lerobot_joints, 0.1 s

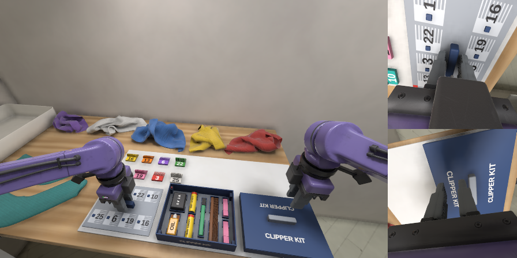R joints 126 80 70 128 -33 -122 12, 380 -300 92, 0 0 -100, -98 20 0, 23. L joints 119 53 64 118 -47 -96 -12, 437 188 28, 0 0 -100, -98 19 0, 25. Torso joints 550. Base. Camera 137 -6 521, 80 -5 -59, -6 -100 0
{"right_j1.pos": 125.8, "right_j2.pos": 79.8, "right_j3.pos": 70.4, "right_j4.pos": 128.0, "right_j5.pos": -33.0, "right_j6.pos": -122.4, "right_j7.pos": 11.8, "right_grip.pos": 24, "left_j1.pos": 118.8, "left_j2.pos": 52.7, "left_j3.pos": 63.7, "left_j4.pos": 118.1, "left_j5.pos": -46.9, "left_j6.pos": -95.7, "left_j7.pos": -12.1, "left_grip.pos": 27, "t1.pos": 549.9, "forward.pos": 0.0, "left.pos": 0.0, "turn_left.pos": 0.0}

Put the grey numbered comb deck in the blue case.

{"right_j1.pos": 125.8, "right_j2.pos": 79.7, "right_j3.pos": 70.4, "right_j4.pos": 128.0, "right_j5.pos": -33.1, "right_j6.pos": -122.4, "right_j7.pos": 11.8, "right_grip.pos": 24, "left_j1.pos": 118.8, "left_j2.pos": 52.7, "left_j3.pos": 63.7, "left_j4.pos": 118.1, "left_j5.pos": -46.9, "left_j6.pos": -95.7, "left_j7.pos": -12.1, "left_grip.pos": 10, "t1.pos": 549.9, "forward.pos": 0.0, "left.pos": 0.0, "turn_left.pos": 0.0}
